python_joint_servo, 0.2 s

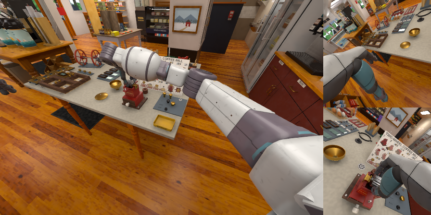R joints 103 18 -71 74 36 -102 88, 917 -74 191, 0 -1 -100, 72 -70 1, 41, tips 21 28 153, 33 90 154, 9 90 154. L joints 91 67 -44 111 61 -89 44, 718 411 335, 1 0 -100, -98 -18 -1, 119, tips 22 14 151, 34 -130 154, 9 -130 154. Torso joints 452. Base. Head -22 44. Camera 207 -30 593, 67 -27 -69, -37 -93 0
right.servo_j([1.800, 0.321, -1.241, 1.294, 0.628, -1.789, 1.542])
right.gripper.move(0.041)
right.move_thumb(0.021, 0.028, 0.153)
right.move_index(0.033, 0.090, 0.154)
right.move_middle(0.009, 0.090, 0.154)
left.servo_j([1.594, 1.170, -0.766, 1.942, 1.070, -1.556, 0.774])
left.gripper.move(0.119)
left.move_thumb(0.022, 0.014, 0.151)
left.move_index(0.034, -0.130, 0.154)
left.move_middle(0.009, -0.130, 0.154)
torso.move(0.452)
base.move(0.000, 0.000, 0.000)
head.move(-0.382, 0.767)

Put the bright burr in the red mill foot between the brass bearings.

right.servo_j([1.795, 0.324, -1.241, 1.300, 0.625, -1.788, 1.545])
right.gripper.move(0.027)
right.move_thumb(0.024, 0.055, 0.145)
right.move_index(0.033, 0.075, 0.151)
right.move_middle(0.009, 0.076, 0.150)
left.servo_j([1.594, 1.172, -0.766, 1.944, 1.071, -1.556, 0.775])
left.move_thumb(0.022, 0.013, 0.152)
left.move_middle(0.009, -0.131, 0.154)
